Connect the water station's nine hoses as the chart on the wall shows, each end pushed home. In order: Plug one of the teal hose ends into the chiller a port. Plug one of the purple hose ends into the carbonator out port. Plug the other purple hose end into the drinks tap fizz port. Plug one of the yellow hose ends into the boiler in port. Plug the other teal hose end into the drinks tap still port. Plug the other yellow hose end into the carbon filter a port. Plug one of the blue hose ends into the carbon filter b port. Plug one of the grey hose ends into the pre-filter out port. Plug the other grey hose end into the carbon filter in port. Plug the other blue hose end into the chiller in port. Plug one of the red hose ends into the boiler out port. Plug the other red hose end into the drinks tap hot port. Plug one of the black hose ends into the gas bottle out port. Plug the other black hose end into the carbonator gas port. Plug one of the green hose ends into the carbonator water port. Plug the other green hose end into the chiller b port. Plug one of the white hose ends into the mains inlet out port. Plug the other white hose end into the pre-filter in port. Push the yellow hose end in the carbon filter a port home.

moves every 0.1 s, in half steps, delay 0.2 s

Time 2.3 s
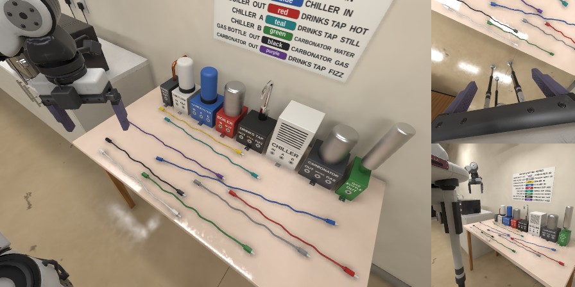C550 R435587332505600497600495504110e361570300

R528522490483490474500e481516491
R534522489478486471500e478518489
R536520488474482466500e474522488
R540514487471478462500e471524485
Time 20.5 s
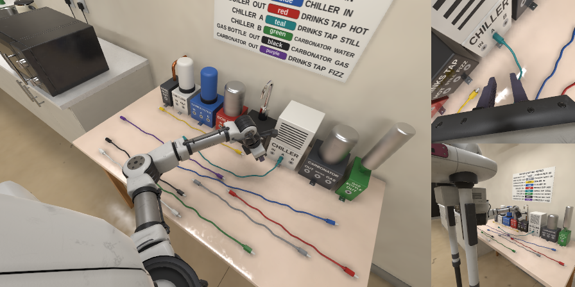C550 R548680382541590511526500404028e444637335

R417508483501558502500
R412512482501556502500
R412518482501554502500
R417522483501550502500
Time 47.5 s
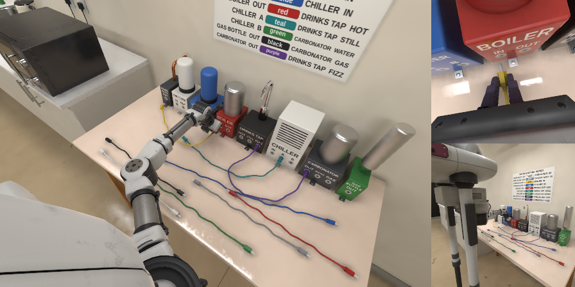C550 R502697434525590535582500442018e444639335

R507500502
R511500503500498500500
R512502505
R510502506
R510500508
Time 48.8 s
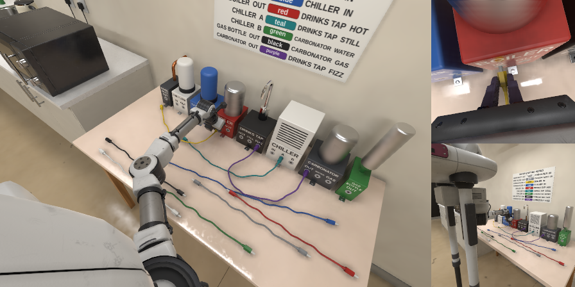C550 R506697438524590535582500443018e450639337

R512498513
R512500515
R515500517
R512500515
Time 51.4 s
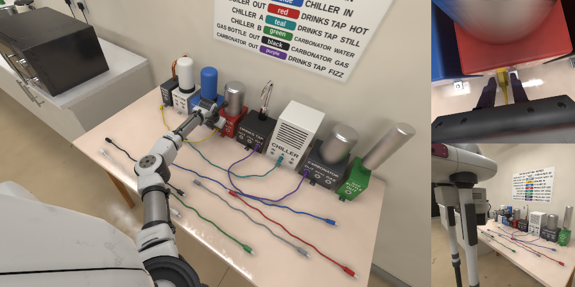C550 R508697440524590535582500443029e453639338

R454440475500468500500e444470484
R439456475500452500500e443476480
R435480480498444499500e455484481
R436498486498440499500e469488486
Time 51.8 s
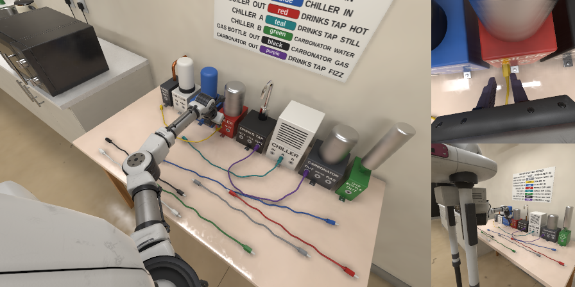C550 R502686436520590538588500453029e445633336

R437508488498440501500
R435512491498440501500
R437516490498438499500
R437520490499438498500
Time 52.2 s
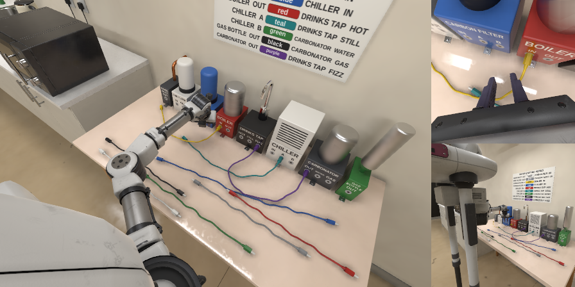C550 R488684433502590543600500495029e437631333

R437524490500440500500e498502499
R439526489498446501500e499502498
R444526490498452501500e502506499
R454526492500464500500
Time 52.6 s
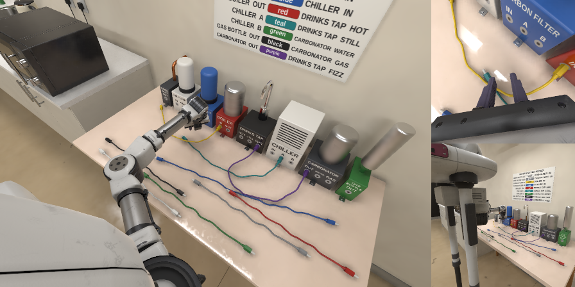C550 R475688431484590539592500539029e435632332

R467522492500476500500
R482512495
hold
R500500500500500500500
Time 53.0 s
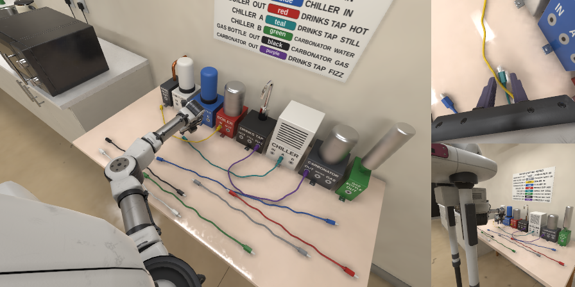C550 R465693429473591533578500563029e435634331

hold
R501504502500500500495
R501518502
R501536502
R501546502
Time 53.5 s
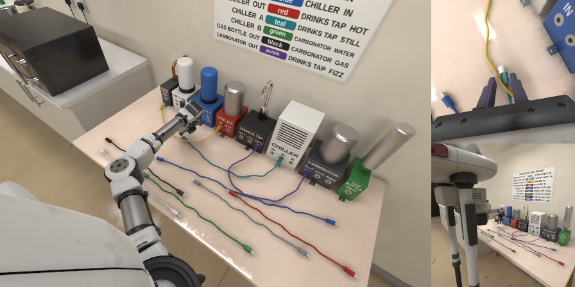C550 R464694429473591533577500564029e435634331

R501548502
R498538501
R498526501e504508501
Re503498503
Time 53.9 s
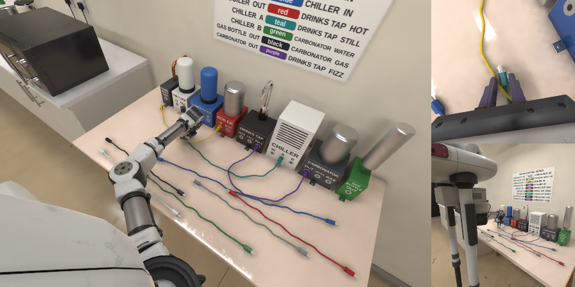C550 R464703429473591533577500564024e437639331

R500504500
hold
hold
R500504500500500500476
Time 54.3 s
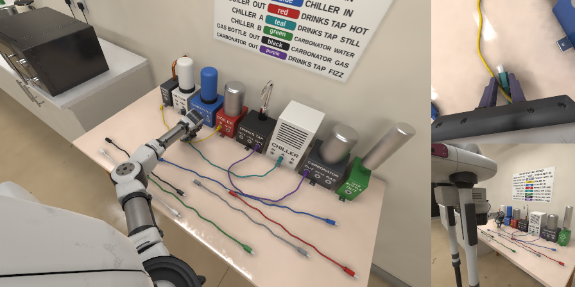C550 R464706429473591533577500564024e437640331

hold
hold
hold
hold
hold
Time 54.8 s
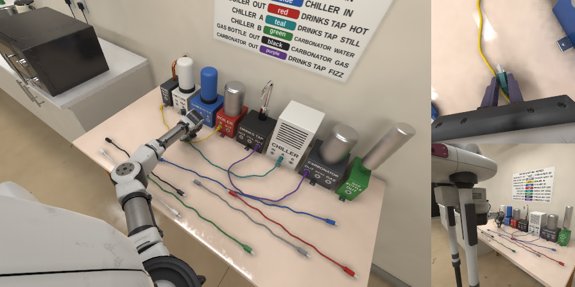C550 R464706429473590533577500564018e437640331

R502486499
R504466499500502500500
R514442496500508500500
R527426491498514499500
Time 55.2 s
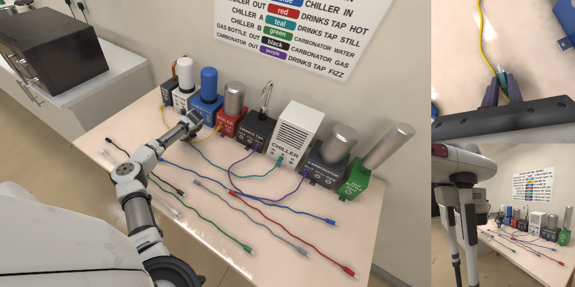C550 R464705429473591533577500564018e437639331

R549418483498526499500e485456498
R572420474498538499500
R588436466496548499500
R597456461496554499500e496484499
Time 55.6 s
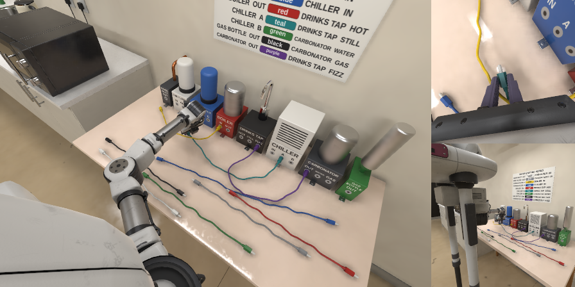C550 R470690427477591535584500555018e434633331

R601476458496558499500e501488502
R601490458496558499500e508496506
R603500458496556499500e512502507
R603508458496556499500e520506511
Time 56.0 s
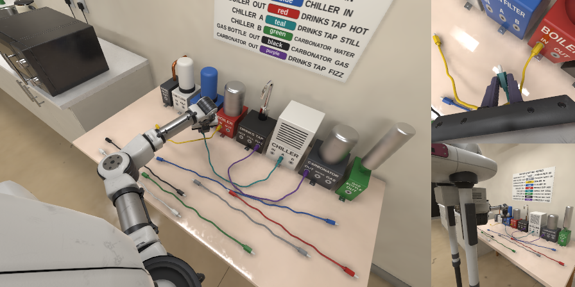C550 R490680419492592538598501519018e433628331

R605516459494558502500e531512516
R604526462494556502500e536516517
R604540470496552499500e545524519
R598552480496546501500e551526519
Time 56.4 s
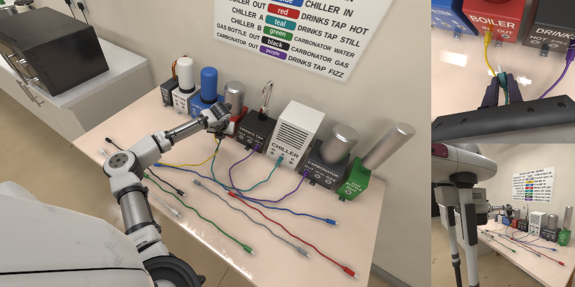C550 R511681410507593535597501477018e437629333

R582552497498534501500e555522520
R561546511500520500500
R538530519500510500500
R524516518
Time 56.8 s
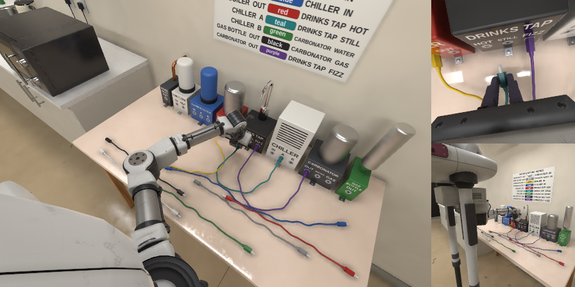C550 R532691406518594528584500446018e448634337

R511506511
hold
hold
hold
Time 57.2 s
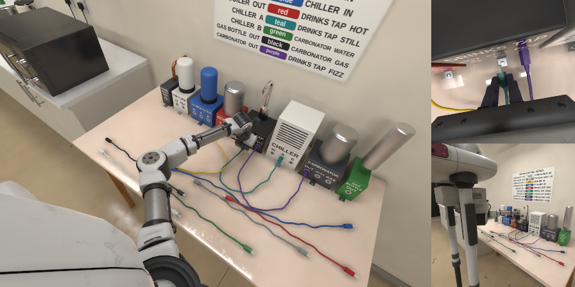C550 R538696409519595527581500442018e455636339

hold
hold
hold
R489488490500498500500
R474474482500494500500
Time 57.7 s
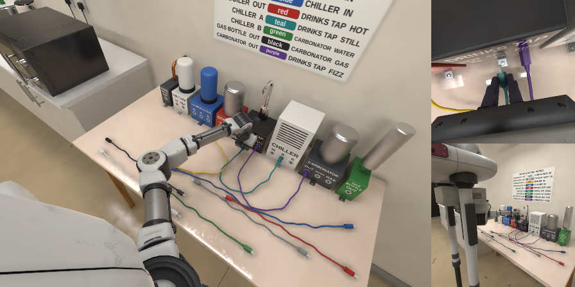C550 R538696409519594527582500442018e455636339

R446462484500482500500
R423460492498470501500e443474482
R400466506496456501500
R389476520496446501500
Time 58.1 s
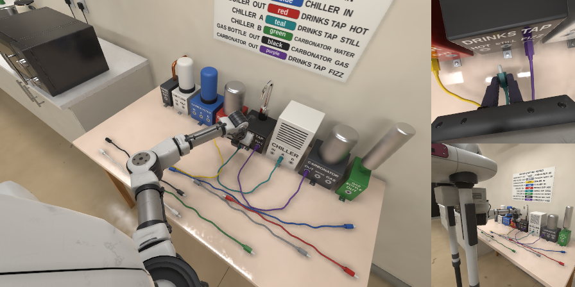C550 R530690406516594529587500450018e449635338

R386486531498442499500e460488482
R390494536498442501500
R392500537498442501500
R395506541498442501500
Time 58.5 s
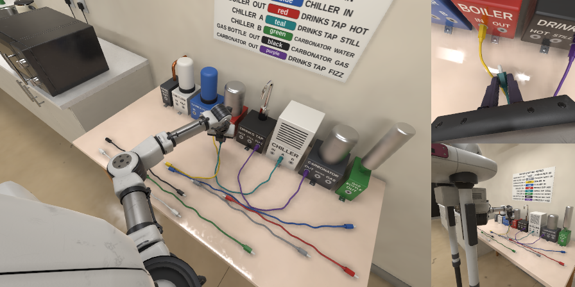C550 R506685411504595531599500487018e438631333

R394514543498442499500e496498499
R398520544498442499500e502500501
R400532544498442501500e509508502
R407548540498446501500e519520507
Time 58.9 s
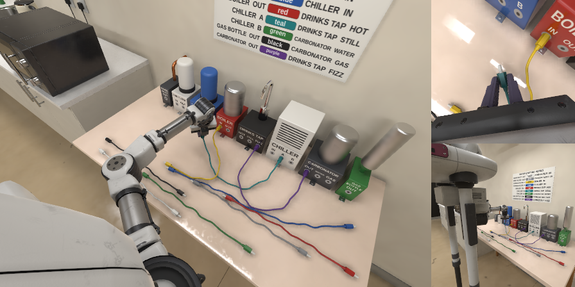C550 R484687420491596528595500530018e435631331

R427562530500458500500e519526507
R454568521500474500500e517530502
R478558510500488500500e513526501
R493542504500496500500
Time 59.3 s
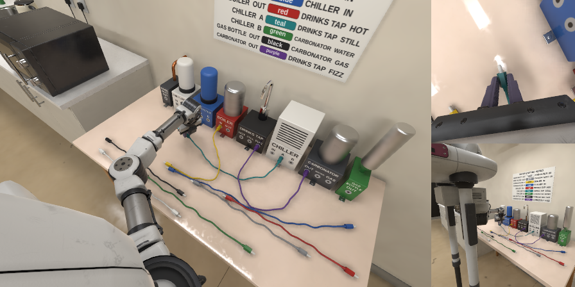C550 R466698427482596522579500561018e438634333

R501520502
R500506500
hold
hold
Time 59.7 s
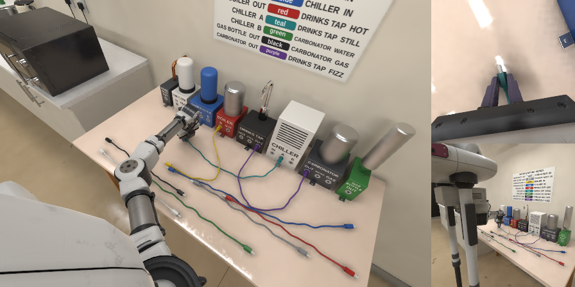C550 R464705428482596522577500564018e440638333

R502500499500500500511
hold
R500500500
hold
hold
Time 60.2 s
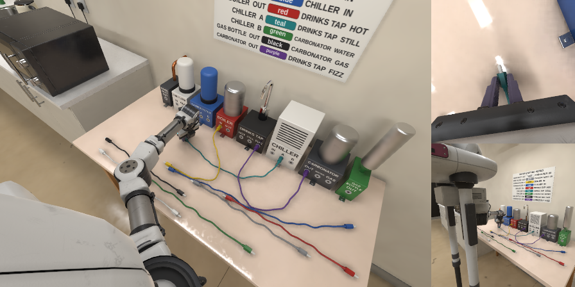C550 R464706428482596522577500564020e440639333

hold
R500484500
R500468500502500501500
R500454500508500508500
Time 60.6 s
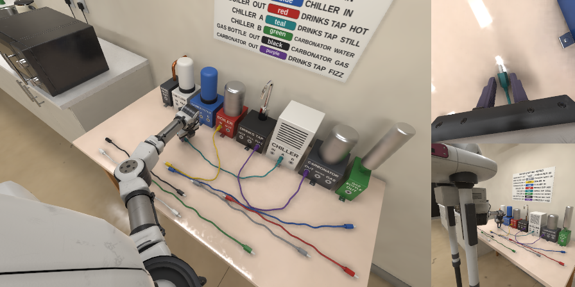C550 R464705428482596522577500564029e440639333

R501448498514500513500
R501460498513500511500e479476491
R502478499513500509500
hold
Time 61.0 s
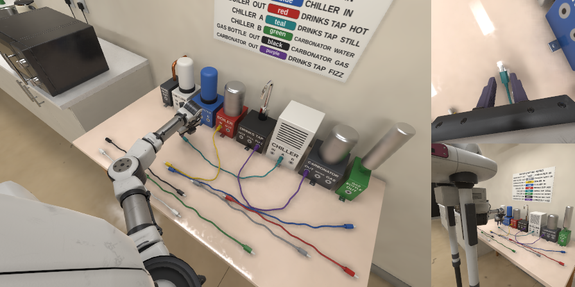C550 R465696428476593529577500564029e437635332

hold
hold
R500520500500498500500
R498540501500496500500
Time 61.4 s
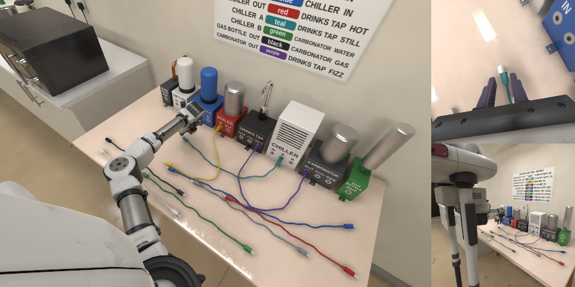C550 R465694428473591533577500564029e435633331

R501552502498496501500
R501550502
R500540500500498500500
R500526500
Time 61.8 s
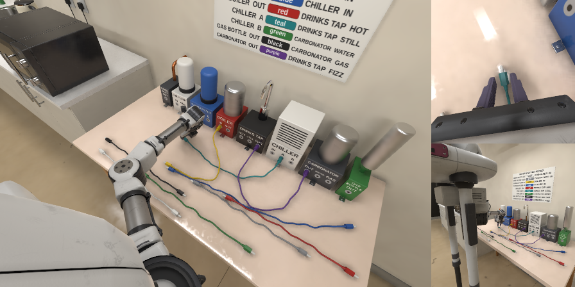C550 R465702428472591531575500566029e437637332

R500512500e499500498
hold
hold
hold
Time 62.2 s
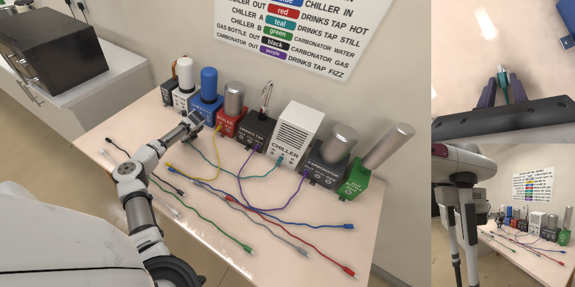C550 R465707428472591531575500566029e438640332

R500500500500500500471
hold
hold
hold
hold
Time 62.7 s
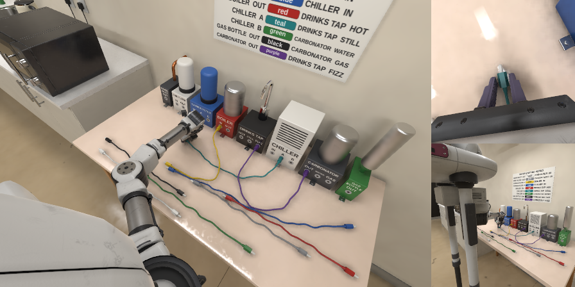C550 R465707428472591532575500566019e438639332

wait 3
R502484499
R506464498500502500500
R514440496500508500500
R527424491500516500500e485462500
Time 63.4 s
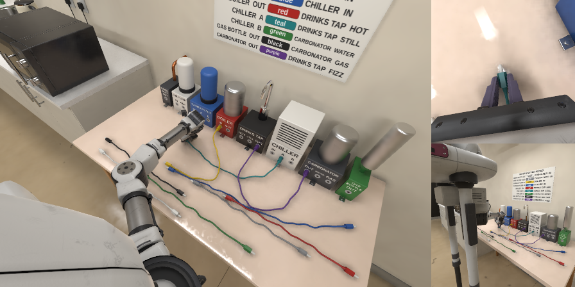C550 R465706428472591532575500566018e438639332

R547416483500528500500e483456498
R568418475500540500500e482460495
R586436466501550502500e486470495
R595456462501554502500e491480496
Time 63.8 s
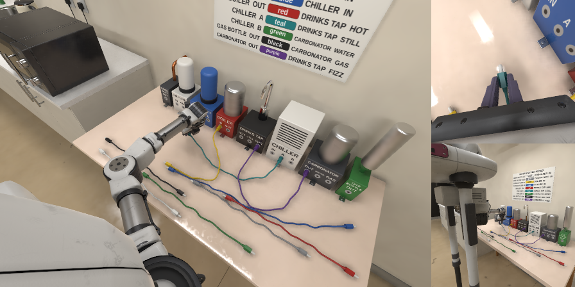C550 R471691426476591535582500557018e434632331

R599476461500556500500e498490501
R599488461498558501500e500496500
R599500461500558500500e505504503
R601508460500558500500e512510507
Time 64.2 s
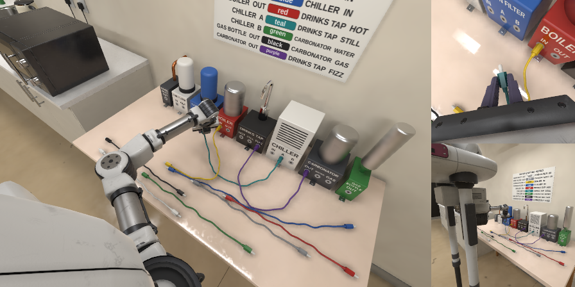C550 R490680419490590542598501521018e432627330

R601518460500558500500e517516508
R602528462499556498500e524520512
R602542470499552498500e533526516
R596554480500548500500e545534519
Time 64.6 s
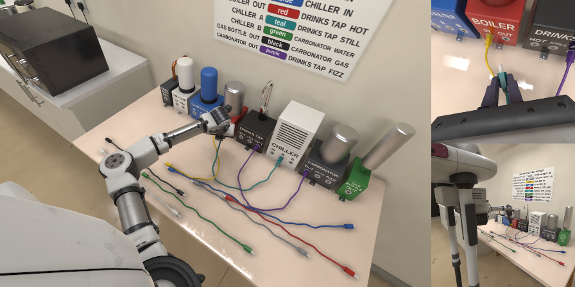C550 R512681410509590542598501478018e434628332

R580554497500536500500e549530520
R561548512500522500500e546522517
R540534518
R526516518502502499500
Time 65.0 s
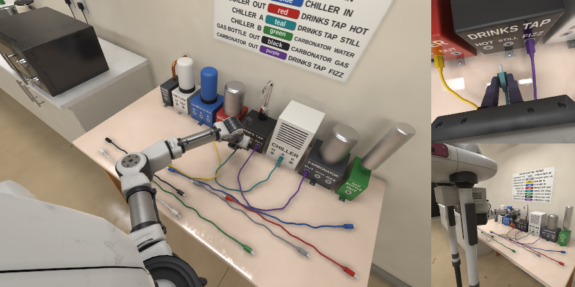C550 R532692406522591536584500446018e443634335

R511506511
hold
hold
hold
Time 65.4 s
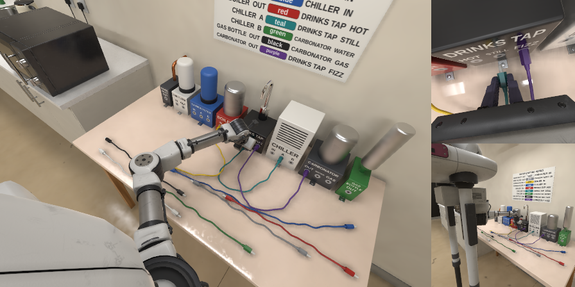C550 R538697409524590535582501442018e450637338

hold
R500500500
R502500501
R507500504
R509500504
R509498504
R508498506
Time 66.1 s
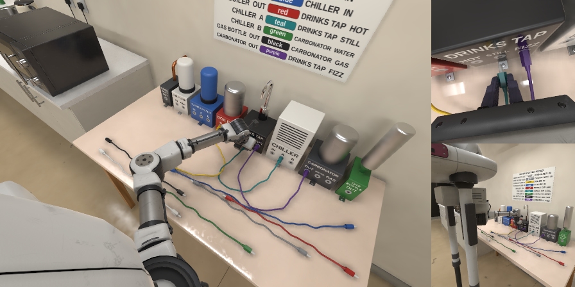C550 R538697410524590535582501443018e450637338

R506500507
R506500507
R506500509
R507498511
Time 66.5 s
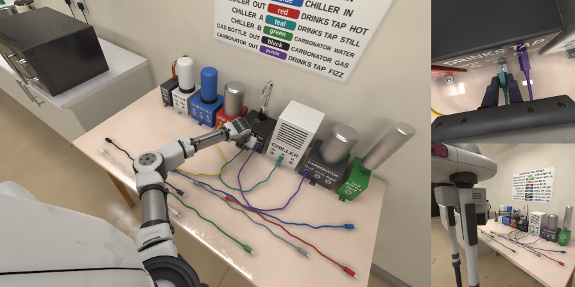C550 R540697411524590535582501443018e452637338

R507500511
R506500509
R508498508
R509500512
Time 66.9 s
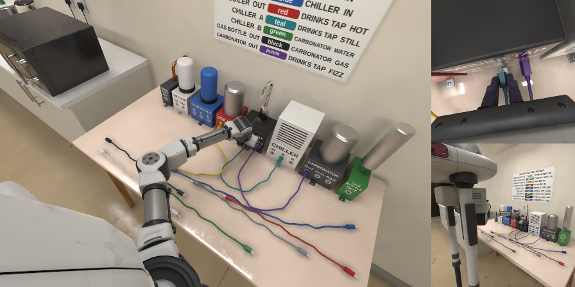C550 R541697413524591535582501443018e455637339

R510500514
R509500512
R510500514
R513500517
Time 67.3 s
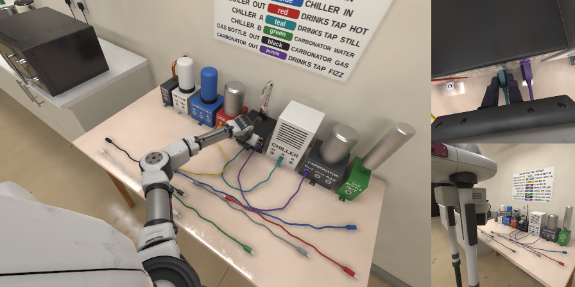C550 R542697414523591535582501443018e457637340

R515500519
hold
hold
R506500509
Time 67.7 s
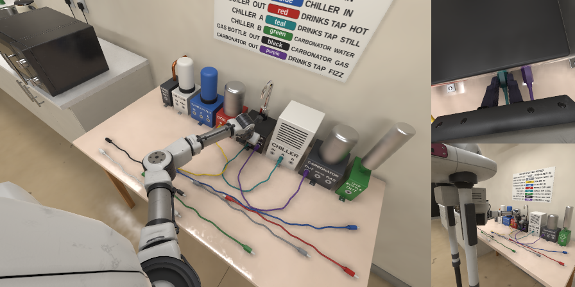C550 R543697415523591534582501443018e459637340

R505500505e494492500
R502500501e491494498
R499500498
hold
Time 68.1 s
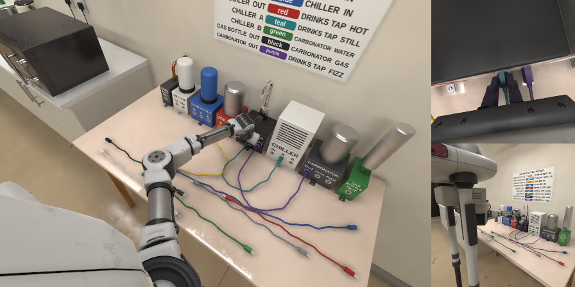C550 R543697415523591534582501443018e459636340

hold
hold
R499500498500500500510
hold
R500500500
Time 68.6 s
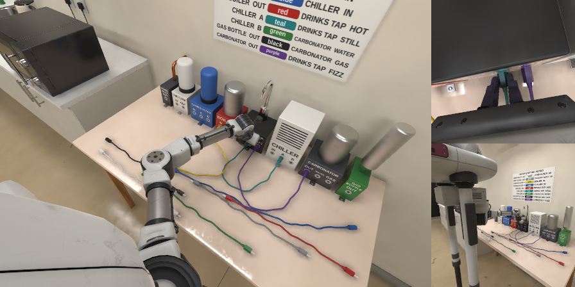C550 R543697415524590535582501443018e458636340

hold
hold
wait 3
R497480495
R491460490500498500500
